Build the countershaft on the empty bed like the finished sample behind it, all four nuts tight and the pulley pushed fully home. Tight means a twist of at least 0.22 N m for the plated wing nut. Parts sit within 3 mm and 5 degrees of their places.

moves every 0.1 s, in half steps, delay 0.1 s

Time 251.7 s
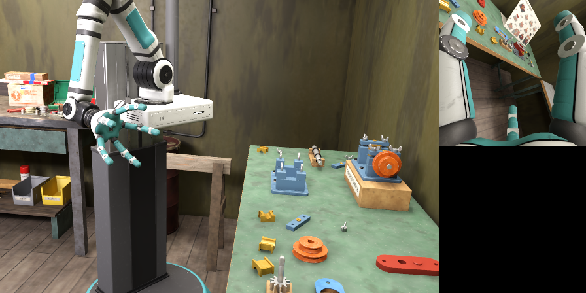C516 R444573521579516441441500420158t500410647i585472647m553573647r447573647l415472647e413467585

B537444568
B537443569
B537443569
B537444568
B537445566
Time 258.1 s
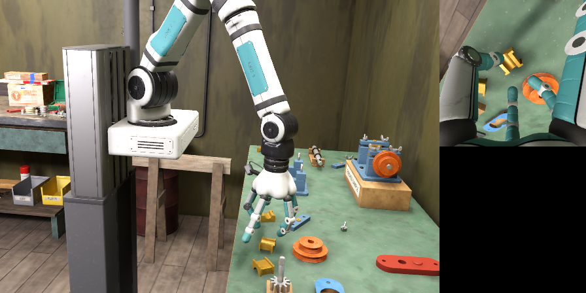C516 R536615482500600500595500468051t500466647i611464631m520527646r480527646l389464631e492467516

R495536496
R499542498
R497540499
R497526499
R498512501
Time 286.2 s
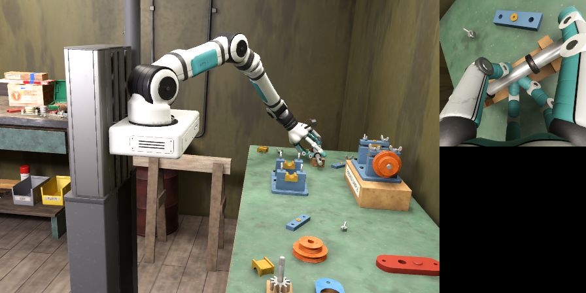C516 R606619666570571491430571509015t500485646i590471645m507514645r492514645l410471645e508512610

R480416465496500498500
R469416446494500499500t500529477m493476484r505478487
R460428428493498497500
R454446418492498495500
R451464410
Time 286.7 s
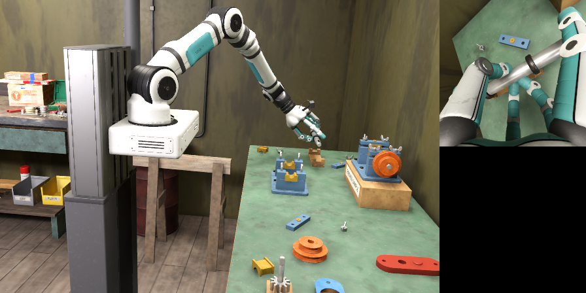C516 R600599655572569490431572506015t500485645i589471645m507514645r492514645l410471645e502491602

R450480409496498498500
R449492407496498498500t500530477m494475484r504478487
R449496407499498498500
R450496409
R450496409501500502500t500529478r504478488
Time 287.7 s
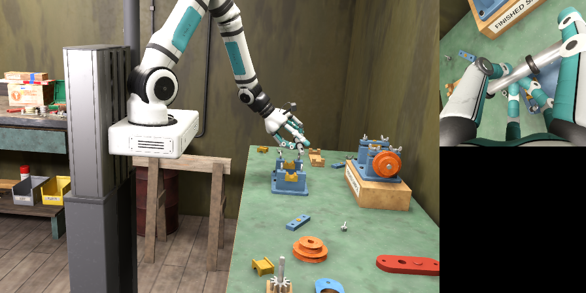C516 R573595606572569492432573505015t500485645i589471645m507514645r492514645l410471645e488464577

R466534436504504502500
R474532457504504502500
R485520477t500529477m496474484r502478488
R492506488500502500500
hold
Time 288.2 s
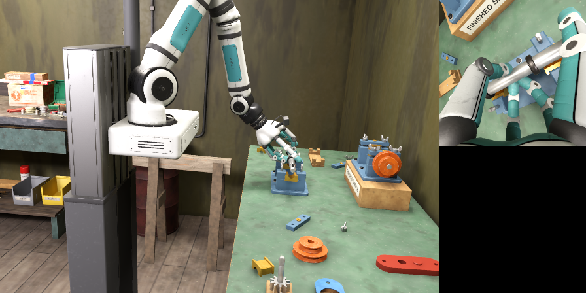C516 R565603591570571493430571510015t500485645i589471645m507514645r492514645l410471645e490464573

hold
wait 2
Rm497474485r501478489
R499496498
R499498498
hold
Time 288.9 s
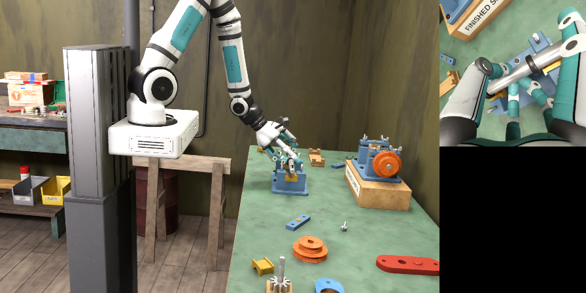C516 R565603591570571493430571510015t500485645i589471645m507514645r492514645l410471645e490464574

hold
hold
R498498497
R498500497499500498500t500530476m498473484r500478489
R498508497
R497516499499498498500t500529477
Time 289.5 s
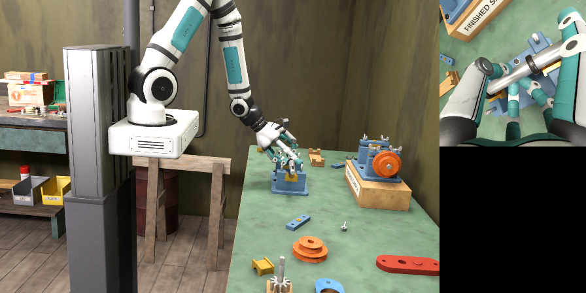C516 R565604590571570493430571510015t500485645i589471645m507514645r492514645l410471645e491465574

R497520499
R496522498
R496522498
R496518498m499473485r499479490
R497510499
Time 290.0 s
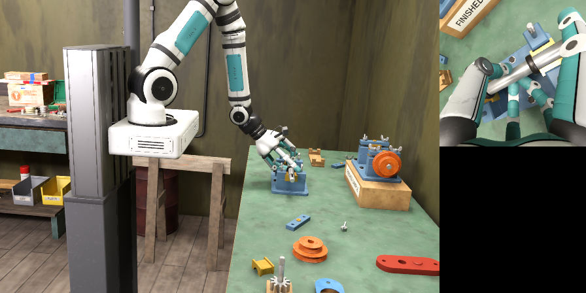C516 R565612591571570493431571509015t500485645i589471645m507514645r492514645l410471645e497469578

hold
R496498498
R496496498
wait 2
R499498498t500516490m498486493r501490495
Rt500501500m500499500r501500500
Rt500499500m501500500r499500500
Rm501500500r499500500
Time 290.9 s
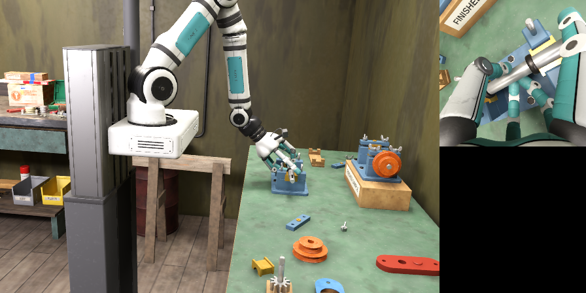C516 R565613591571570493431572509017t500484646i589471645m508515646r492516645l410471645e498471579

Rt500500499m501500500r498500500
Rt500500499
Rt500495499i502499499m504503499r496503499l498499499
Rt500490500i512496493m507506500r493507500l488496493
Ri513495492m508507500r492507501l487496492
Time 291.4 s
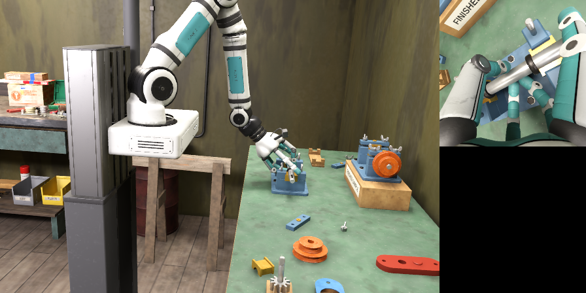C516 R565613591571570493431571509024t500480645i590471645m510517645r489518645l409471645e498471579

Rt500495501i513496492m505504501r496504501l487496492
Ri511496492m502501501r499500501l488496491
Ri510497492l490497492
Ri507497494l495498495
Ri505498496l496499496
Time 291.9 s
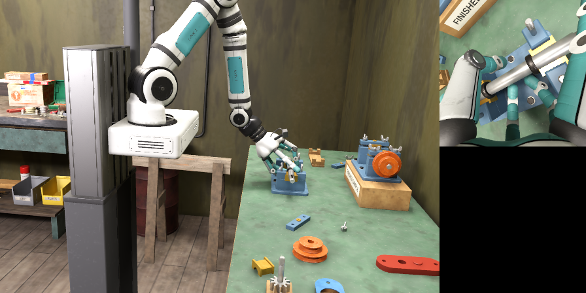C516 R565613591571570493431571509038t500473646i609465632m516522647r484522646l391465633e498471579

Rl496499496
Rl496499496
R496496498
R492490498
R483482499
R474474500i501500499
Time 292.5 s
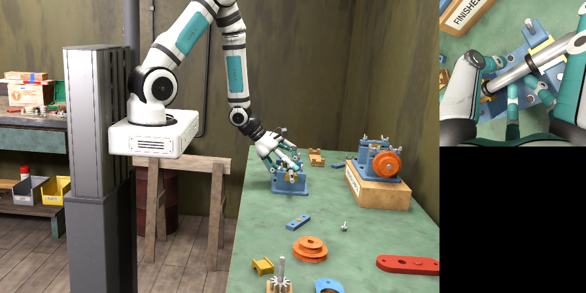C516 R564612591571570493431571509038t500473646i612463630m516522647r484522646l391465633e497470579

R476470499t500496500m502503500r497503500
R486466500t500494500m503505500r496505500
R496454493
R502440484499500503500i502499498m502503500
R511434466499500506500
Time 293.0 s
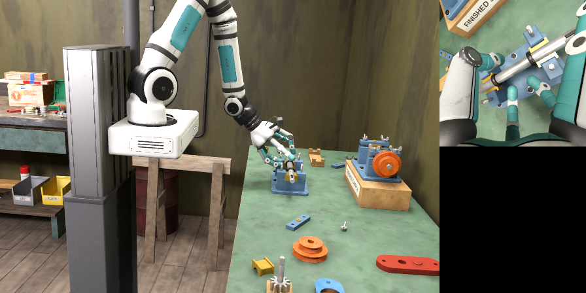C516 R561602590571570493430571509048t500467646i611464631m519526647r481526646l391465633e489463574

R519438442498500508500
R527452418497498509500i501500499
R530472397498496511500
R527486384496496512500
R519494380494496513500
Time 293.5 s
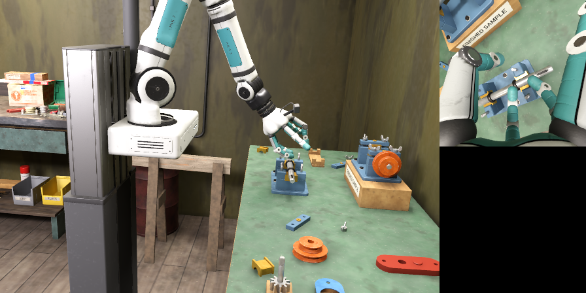C516 R567589569564576493424565506050t500467646i612464630m519527647r480527647l391465633e477455557

R514498379495496515500
R508498377495496515500i502499498
R498498377495494515500
R491500377495494515500
R486500376495492515500
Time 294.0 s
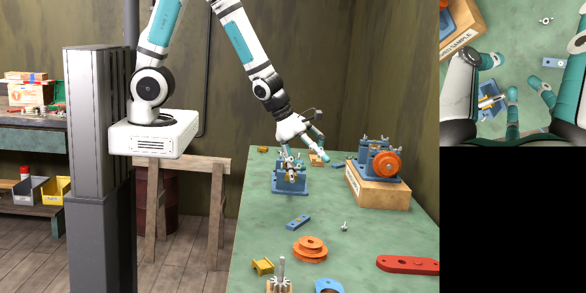C516 R569589536553585493415553499050t500467646i612463630m519527647r480527647l391465633e475454546

R478502376494490516500
R469502379495490518500
R463502381495490518500
R457502383494488520500
R451500384495486522500
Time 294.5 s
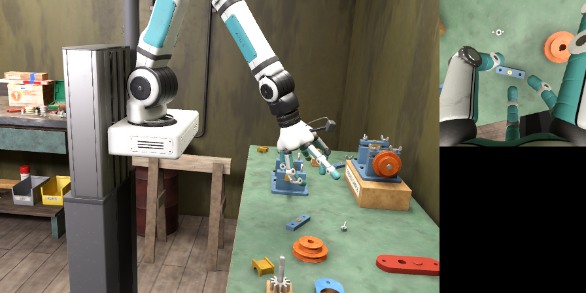C516 R561589503539592495409538488050t500467646i613463629m519527647r480527647l391465633e476455536

R446500387495486522500
R440502393496486524500
R433512398498484525500
R428530401499482527500
R428548411501484528500
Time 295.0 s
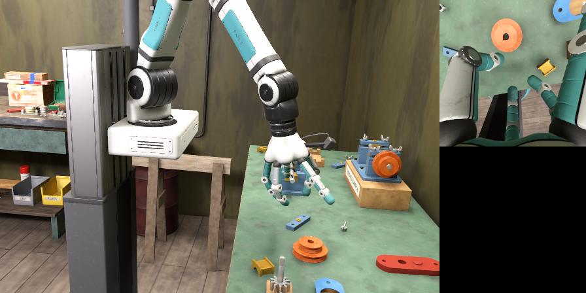C516 R544591473518598498405517473050t500467646i613463629m519527647r480527647l391465633e478458525

R434564424502486525500
R446570442500488519500
R463564465499492513500
R479546483500496507500
R491524497499498503500
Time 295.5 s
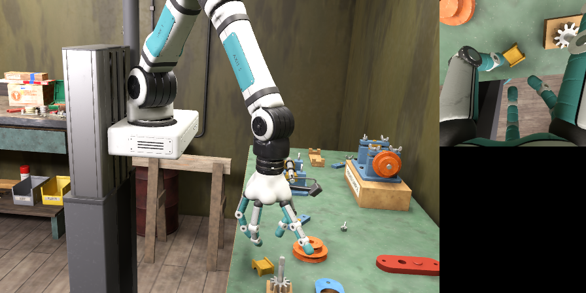C516 R529608456501600501407501462050t500467646i613463629m519527647r480527647l391465633e485467508

R498508501
R499502503
hold
hold
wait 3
R499498503
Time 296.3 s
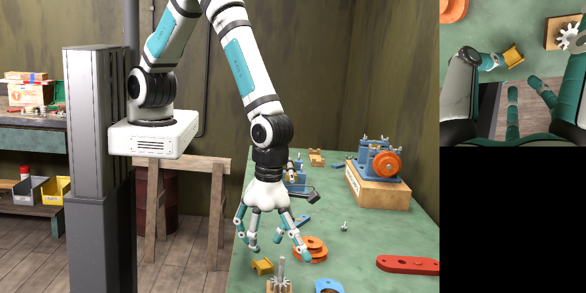C516 R528611456500600500408500462050t500467646i613463629m519527647r480527647l391465633e487469506

hold
hold
hold
R498504504
R498512504
R498528501500498500500
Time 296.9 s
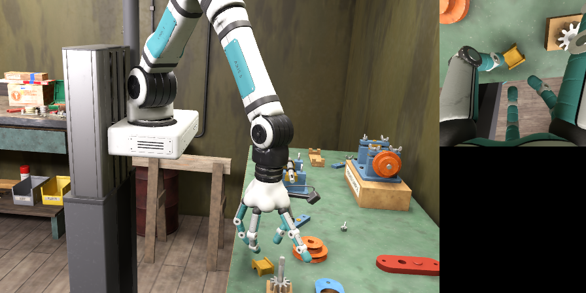C516 R528612456500600500408500462050t500467646i613463629m519527647r480527647l391465633e487470506

R500542500
R498548501
R498544501
R498530501
R498516501
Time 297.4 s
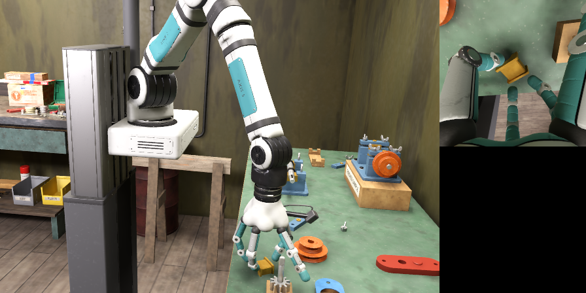C516 R528623456500600501408500461050t500467646i613463629m519527647r480527647l391465633e492475500

hold
R497500502
Rt500501500m499499500r501499500l496498496
Rt500504500m497496500r503496500
hold
Rt500504500m497496500r503496500
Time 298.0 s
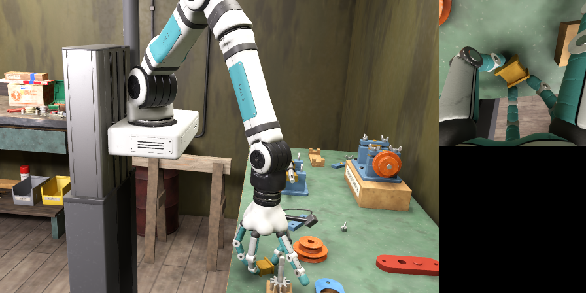C516 R528625456500600500408500461045t500469646i613463629m518525647r482525647l390464632e492477499

Rt500504500m497496500r503496500
Rt500504500m497496500r503496500
Rt500504500m497496500r503496500
Rt500503499m498497499r502497499
Rt500510495i497501503m495492495r505492495l500501500
Rt500517491i494502505m492487492r509487492l503501503
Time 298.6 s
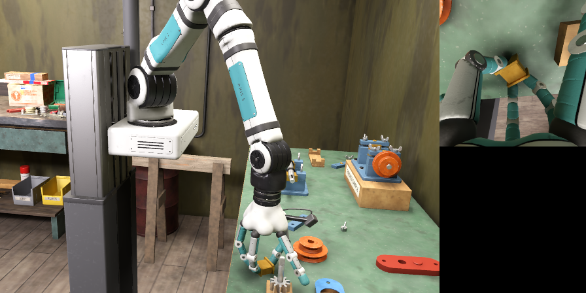C516 R528624456500600500408500461035t500473647i613463629m514521647r485521647l390464632e492477499

Rt500519489i492503507m491486491r509486491l506502505
Rt500519490m492486493l506502505
Ri494502505m493486493r506486493l505502504
Ri494502505m494486493l504501503
Ri494502504l503501502
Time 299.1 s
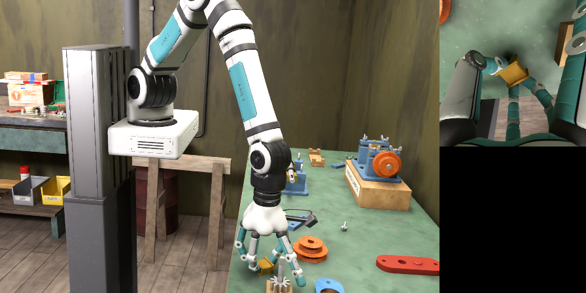C516 R528625456500600500408500461031t500475646i605466636m512520646r488520645l397467638e492477499

hold
R498494501m495485493r505485493
R498486501i496501502l503501502
R498468501t500519490i495502503m496485493
R499450503496500498500
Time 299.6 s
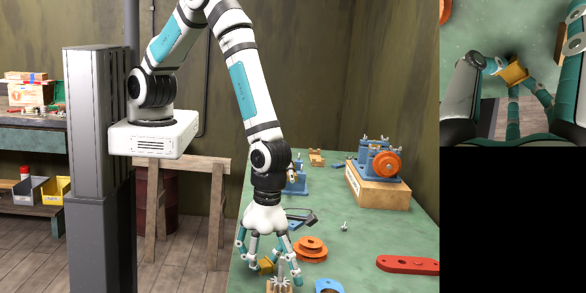C516 R528624456500600500408500461031t500474646i598468641m512520646r487519646l400468640e492476500

R505428508491498494500i495501502r504485493l502500501
R515410516487496487500
R532404531480492480500i497501501m496484493
R549406549474488474500i498501501l502501501
R564414566473484470500
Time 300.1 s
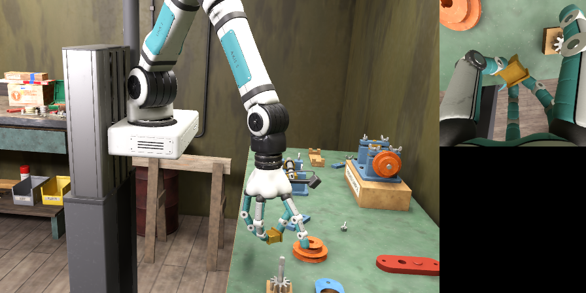C516 R533604460510599490410505458031t500474646i591470644m512519646r487519646l404468642e483463514

R571428576474480467500m497484492r503484493l502501501
R571450583475478466500
R569470587478478467500l502501501
R566486593484478468500
R566496600488476470500
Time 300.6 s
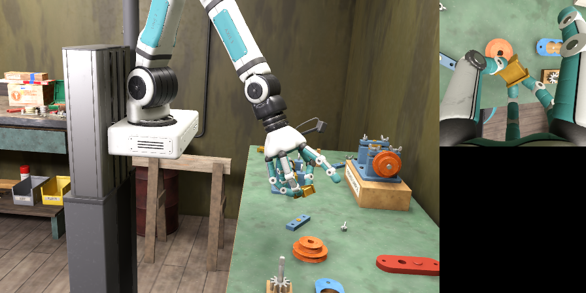C516 R553586480542586471423518439031t500474646i590471645m512519646r487519646l406470643e472454534

R564500609492476474500m498484493r502485493l502500501
R556502611497476478500
R549502611502476484500
R543502613503474491500
R538502616504474495500
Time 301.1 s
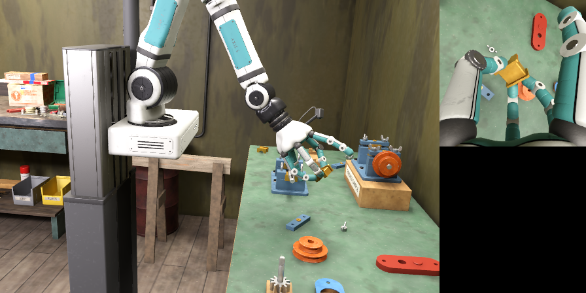C516 R570586509566572478443528423031t500474646i589471645m512519646r487519645l409470644e476455539

R532500618506474498500m499484493r502484493
R524500621507474503500
R518500622507476507500
R511500622506476513500
R506500623505474518500
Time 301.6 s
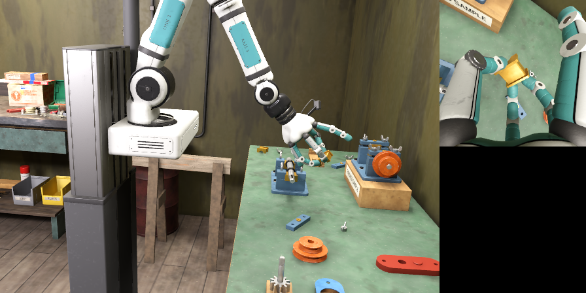C516 R578586543568573497462532413031t500474646i589471645m512519646r486518645l409470645e479455546

R500498617504476524500m500484494r501485494
R493498607501480528500
R487498611497480533500
R481498625495476539500
R475500626492476543500
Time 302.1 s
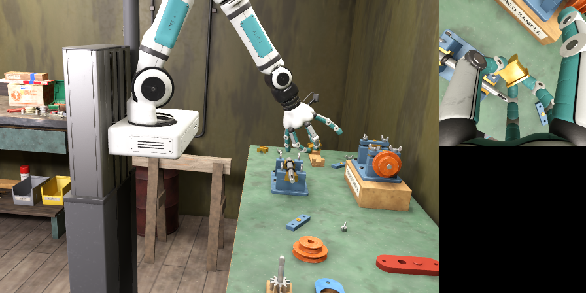C516 R578586574549587510474525407032t500474646i589471645m513519646r486519646l409470645e481456553

R471502620489478545500
R470514603487480542500
R472532581486484538500
R479546552491490530500
R488552525493494519500t500521489m501484493r500485494
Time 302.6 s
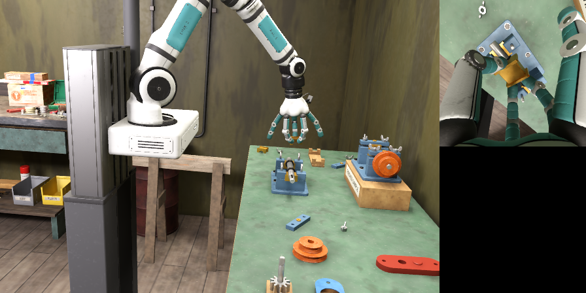C516 R570590605510599504486506401032t500474646i589471645m513519646r486518646l409470645e492463567

R494542509497498509500
R497524502501500504500
R496510498
hold
hold
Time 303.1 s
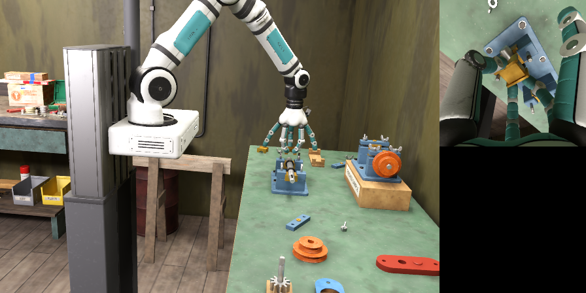C516 R568600608500600501488501401032t500474646i589471645m513518646r486518646l409470645e500469572

hold
hold
Rm501484494r499485494
R498498497
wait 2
R496496498
hold
Rm502484494r498485495
R498500497
R497504495
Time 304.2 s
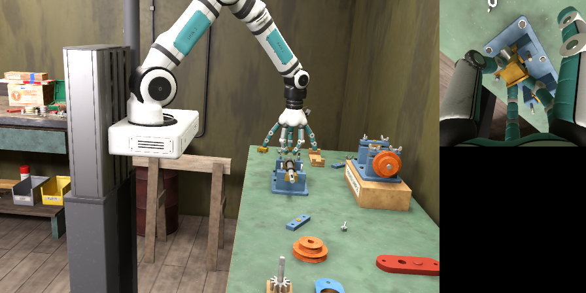C516 R568600608500600502488502401032t500474646i589471645m514518646r486518646l409470645e500469572

R497512495
R498520497
R498524497
R499522498502498499500
R497516499
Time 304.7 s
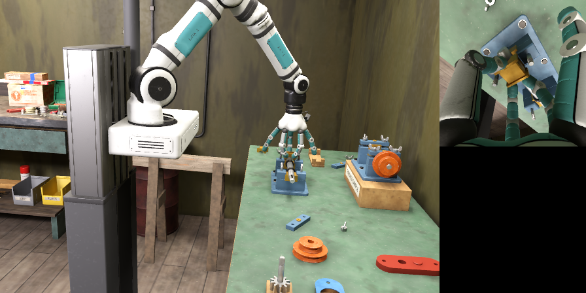C516 R568605608500600502488502401032t500474646i589471645m514518646r486519646l409470645e502471573

R496508498
hold
hold
R499498498
hold
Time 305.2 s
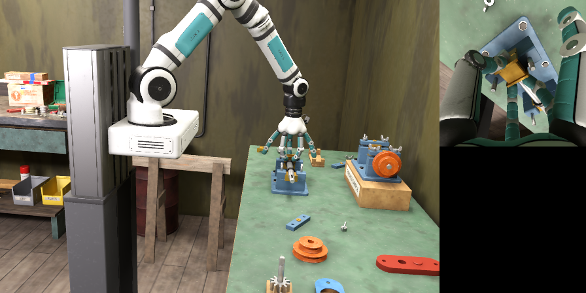C516 R568607608500600502489502401032t500473647i589471645m514518646r486518646l409470645e503472573

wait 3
Rt500522488m502485495r497485495
hold
hold
Rt500516492m500490496r500490496
R497500499t500505498m500497499r500497499
R497502499t500499500m501500500r499500500
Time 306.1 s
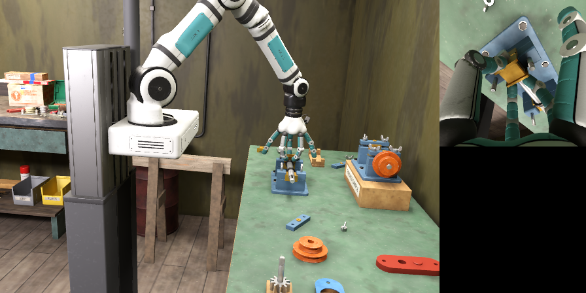C516 R568607608500600502489502401032t500473646i589471645m514518646r486518646l409470645e503472573

R496504498m501500500r499500500
Rt500500499m501501500r499501500
Rt500500499r499501500
Rt500498499m502504500r498503500
Rt500496500m503504500r497504500
